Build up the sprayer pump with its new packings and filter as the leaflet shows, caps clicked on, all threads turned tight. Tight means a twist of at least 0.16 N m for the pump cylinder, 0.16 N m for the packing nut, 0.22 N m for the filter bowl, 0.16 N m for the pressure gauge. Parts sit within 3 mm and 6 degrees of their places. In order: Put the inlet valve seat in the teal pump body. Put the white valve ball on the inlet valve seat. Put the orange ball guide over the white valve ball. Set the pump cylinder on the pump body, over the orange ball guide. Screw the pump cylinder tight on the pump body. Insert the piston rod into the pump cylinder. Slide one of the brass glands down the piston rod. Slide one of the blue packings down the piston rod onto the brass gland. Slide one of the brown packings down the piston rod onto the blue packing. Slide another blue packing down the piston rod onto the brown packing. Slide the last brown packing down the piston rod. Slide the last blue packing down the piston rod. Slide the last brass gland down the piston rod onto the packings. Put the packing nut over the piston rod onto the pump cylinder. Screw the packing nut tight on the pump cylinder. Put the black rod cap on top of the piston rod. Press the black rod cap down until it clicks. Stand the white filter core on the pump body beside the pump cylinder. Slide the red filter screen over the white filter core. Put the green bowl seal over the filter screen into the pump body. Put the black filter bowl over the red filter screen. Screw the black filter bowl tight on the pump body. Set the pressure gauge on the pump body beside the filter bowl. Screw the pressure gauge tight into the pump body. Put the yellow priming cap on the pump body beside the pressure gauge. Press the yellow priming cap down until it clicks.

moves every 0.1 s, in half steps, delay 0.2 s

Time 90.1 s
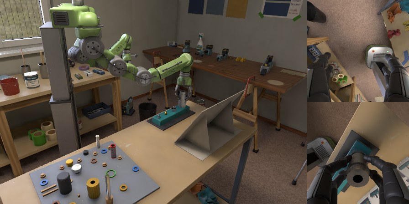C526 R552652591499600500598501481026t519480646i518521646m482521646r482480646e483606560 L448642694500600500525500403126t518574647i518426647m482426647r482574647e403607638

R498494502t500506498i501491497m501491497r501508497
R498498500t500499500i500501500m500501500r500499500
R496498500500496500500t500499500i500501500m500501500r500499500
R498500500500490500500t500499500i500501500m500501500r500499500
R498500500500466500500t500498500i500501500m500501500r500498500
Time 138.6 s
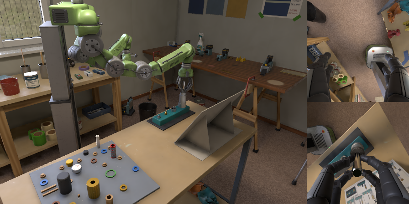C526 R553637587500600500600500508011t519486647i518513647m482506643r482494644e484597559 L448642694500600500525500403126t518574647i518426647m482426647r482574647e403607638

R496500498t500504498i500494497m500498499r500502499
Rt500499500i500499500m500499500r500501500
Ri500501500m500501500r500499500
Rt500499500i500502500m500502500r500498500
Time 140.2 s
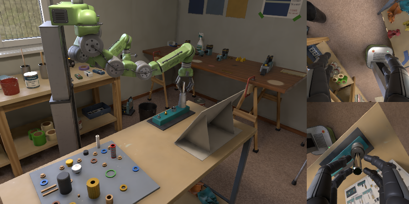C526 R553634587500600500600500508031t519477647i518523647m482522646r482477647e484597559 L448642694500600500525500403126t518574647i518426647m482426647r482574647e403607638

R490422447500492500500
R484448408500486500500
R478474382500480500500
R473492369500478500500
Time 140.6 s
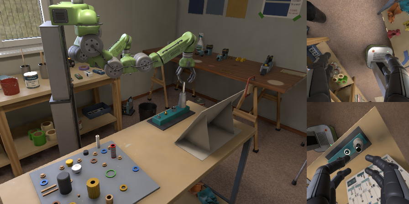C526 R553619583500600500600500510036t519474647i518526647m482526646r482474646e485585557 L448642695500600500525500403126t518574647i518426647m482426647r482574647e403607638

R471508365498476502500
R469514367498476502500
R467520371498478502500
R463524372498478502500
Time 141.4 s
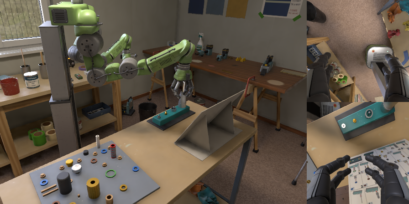C526 R540622527500600501591500542036t519474647i518526647m482526646r482474646e468585531 L448642694500600500525500403126t518574647i518426647m482426647r482574647e403607638

R450532381498478500500e469522461
R446536383498478502500
R446534383498478502500e473526464
R444536385500478500500
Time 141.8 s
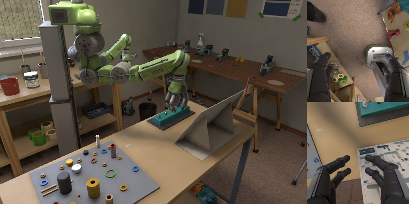C526 R530629501500600500583500556036t519474647i518526647m482526646r482474646e460589522 L448642694500600500525500403126t518574647i518426647m482426647r482574647e403607638

R439538388500478500500
R437538390498480500500
R435538392498480500500
R433540392498478500500
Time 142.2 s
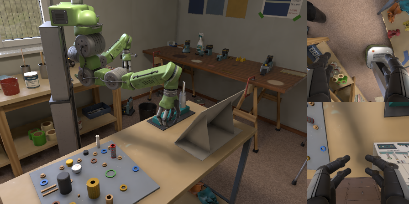C526 R518637477500600501572499569036t519474647i518526647m482526646r482474646e454594515 L448642694500600500525500403126t518574647i518426647m482426647r482574647e403607638

R431540394498478500500
R428542398498480502500
R424544399498480502500
R424544399498478500500
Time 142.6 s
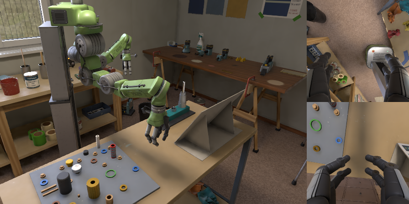C526 R504646454500600501561499579036t519474647i518526647m482526646r482474646e449597507 L448642694500600500525500403126t518574647i518426647m482426647r482574647e403607638

R422544403498478500500
R422546405498478500500
R425546413498480500500
R432544424498482500500
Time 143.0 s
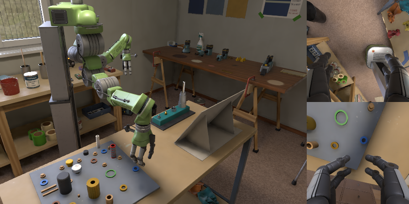C526 R488655433500600501548499588036t519474647i518526647m482526646r482474646e446599497 L448642694500600500525500403126t518574647i518426647m482426647r482574647e404607638

R448536445498488500500
R467528465
R485514485
hold
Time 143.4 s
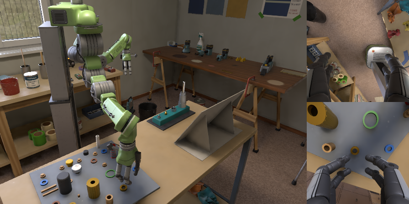C526 R476664419500600501538499593036t519474647i518526647m482526646r482474646e442600488 L448642694500600500525500403126t518574647i518426647m482426647r482574647e404607638

hold
R498498502498500500500
R498498502
hold
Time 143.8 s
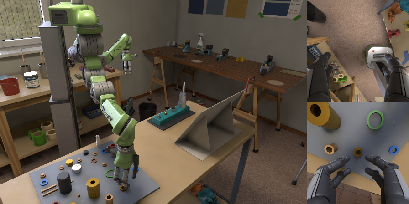C526 R475666417500600500538500593036t519474647i518526647m482526646r482474646e442601487 L448642694500600500525500403126t518574647i518426647m482426647r482574647e404607638

R500500502e500512500
R500514502e500518500
R500528504e500518502
R500536504e500516502
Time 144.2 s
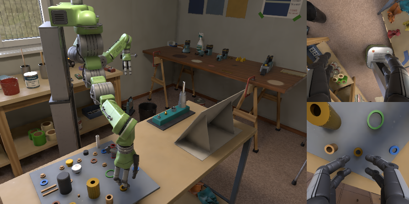C526 R475666417500600500538500593036t519474647i518526647m482526646r482474646e442602487 L448642694500600500525500403126t518574647i518426647m482426647r482574647e404607638

R498540502e500514500
R496534502
R498524502
R498512502
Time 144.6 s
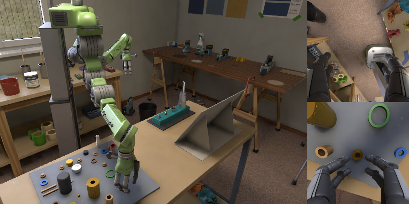C526 R475674418500600500538500593036t519474647i518526647m482526646r482474646e442606487 L448642694500600500525500403126t518574647i518426647m482426647r482574647e404607638

hold
hold
hold
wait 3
R500498504
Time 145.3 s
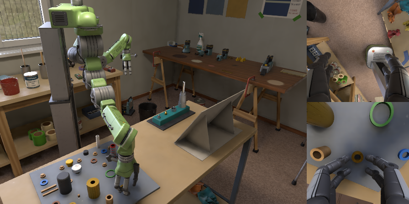C526 R475677418500600500538500593036t519474647i518526647m482526646r482474646e442607487 L448642694500600500525500403126t518574647i518426647m482426647r482574647e404607638

hold
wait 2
R496500500t500506500i500494500m500495500r500505500
Rt500512500i500488500m500489500r500511500
Rt500512500i500488500m500489500r500512500
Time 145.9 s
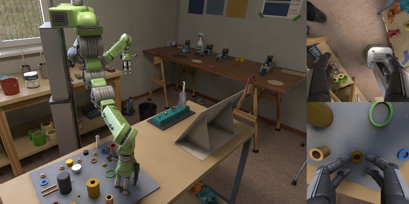C526 R475677418500600500538500593036t519474647i518526647m482526646r482474646e442607487 L448642694500600500525500403126t518574647i518426647m482426647r482574647e404607638

Rt500501499i500498499m500499499r500501499
Rt500504497i500491495m500496497r500504497
Ri500492496
Rt500507498i500490497m500493498r500507498
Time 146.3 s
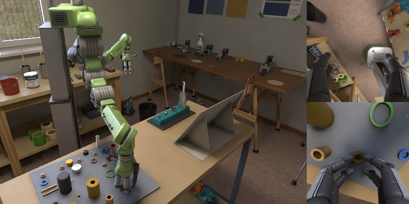C526 R475677418500600500538500593022t519482647i518520647m482517646r482483646e442607487 L448642694500600500525500403126t518574647i518426647m482426647r482574647e404607638

Rt500506499i500491498m500494499r500506499
Rt500506499i500490498m500494499r500506499
Rt500507498i500489497m500495499r500505499
Rt500508497i500488495m500495498r500505498
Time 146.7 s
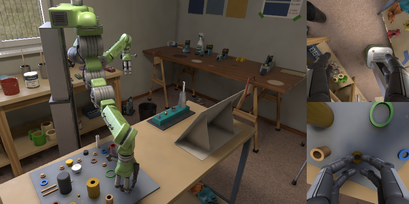C526 R475677418500600500538500593015t519485646i518516646m482511643r482489644e442607487 L448642694500600500525500403126t518574647i518426647m482426647r482574647e404607638

R498498502t500509496i500487494m500495498r500505498
R498480502t500510496i500485494m500495498r500505498
R502458504t500511496i500484494m500495498r500505498
R518436520t500512495i500483493m500494497r500506497
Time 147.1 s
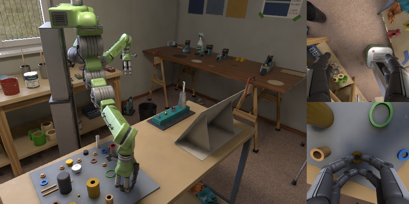C526 R475676418500600500538500593015t519484646i518515646m482507642r482493642e442607487 L448642694500600500525500403126t518574647i518426647m482426647r482574647e404607638

R536430543
R557430565
R571438582
R579444591
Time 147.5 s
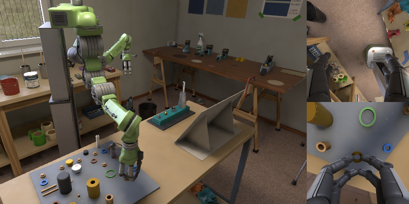C526 R480664424500600499538501593015t519484646i518515646m482506642r482494642e443604491 L448642694500600500525500403126t518574647i518426647m482426647r482574647e404607638

R578448595
R576452597
R574454599
R572456602
